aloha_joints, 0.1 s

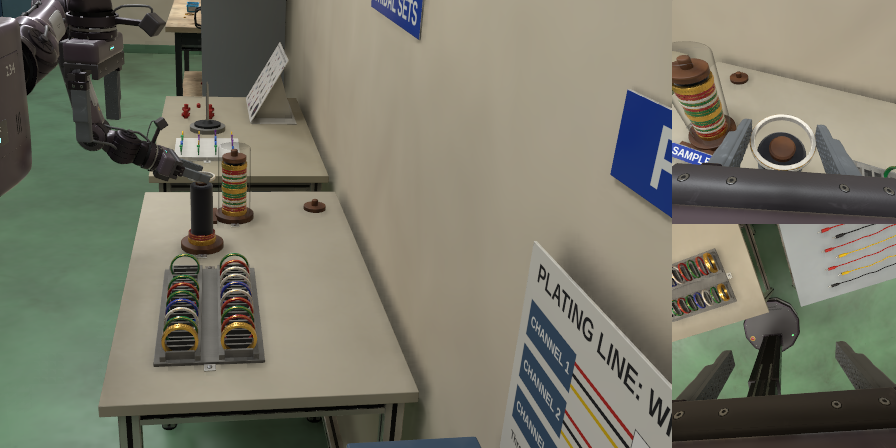R joints -16 146 60 118 -80 60 162, 348 -141 548, 0 0 -100, 0 -100 0, 110. L joints 42 105 -121 101 53 -17 -81, 313 648 197, 82 41 -41, 45 -89 0, 68. Torso joints 922. Base. Camera 736 -1193 858, -4 92 -39, 100 6 5
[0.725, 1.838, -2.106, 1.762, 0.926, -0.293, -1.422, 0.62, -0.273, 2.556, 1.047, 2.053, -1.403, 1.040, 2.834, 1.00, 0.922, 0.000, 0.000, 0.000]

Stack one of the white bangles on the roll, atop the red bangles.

[0.724, 1.836, -2.109, 1.762, 0.932, -0.295, -1.425, 0.55, -0.273, 2.556, 1.047, 2.054, -1.403, 1.040, 2.834, 1.00, 0.922, 0.000, 0.000, 0.000]
